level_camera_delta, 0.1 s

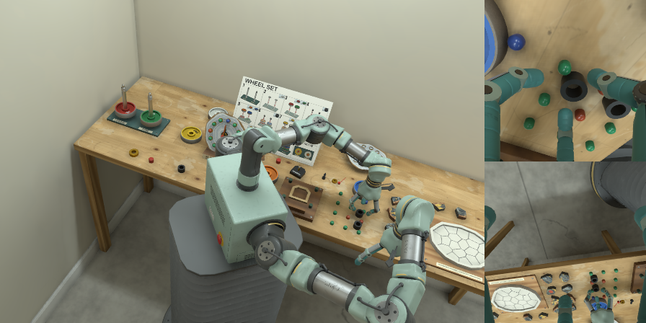R 530 1096 729, 0 100 0, -49 0 87, 142, tips 0 -82 147, 71 41 147, -71 41 147. L 625 1372 1175, 0 100 0, 63 0 -77, 51, tips 0 34 146, 29 -17 146, -29 -17 146. Base. Camera 1409, 7 70 71, 100 -10 0

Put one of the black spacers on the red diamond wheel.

R500500500t500500500i500500500 L500507500500500500499i501500500m500500500 B500500500
